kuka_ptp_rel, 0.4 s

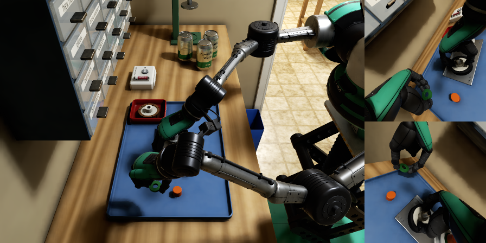R joints 97 -5 -89 56 59 -67 55, 621 147 49, 1 0 -100, 98 22 1, 33, tips 15 23 124, 24 71 125, 6 70 125, -10 40 63, -22 40 58. L joints 65 25 -11 68 47 -91 -28, 659 284 89, 0 0 -100, -83 56 0, 23, tips 14 -26 124, 23 -63 126, 6 -64 125, -10 -43 56, -22 -42 51. Torso joints 230. Base. Camera 588 699 681, 1 -73 -68, -100 0 -1

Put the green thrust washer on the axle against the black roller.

R: PTP_REL {A1 0.50, A2 -0.05, A3 0.50, A4 -0.08, A5 0.30, A6 -0.55, A7 -0.39}
R: GRIP(47.3)
R: SET_thumb({thumb_x -0.1, thumb_y -8.9, thumb_z 0.0})
R: SET_index({index_x 0.0, index_y 9.5, index_z 0.0})
R: SET_middle({middle_x 0.0, middle_y 9.9, middle_z 0.0})
R: SET_ring({ring_x -0.7, ring_y 0.4, ring_z 0.9})
R: SET_little({little_x 0.2, little_y -0.8, little_z 1.7})
L: PTP_REL {A1 -0.03, A2 0.02, A3 0.02, A4 0.07, A5 0.01, A6 -0.03, A7 0.02}
L: GRIP(7.5)
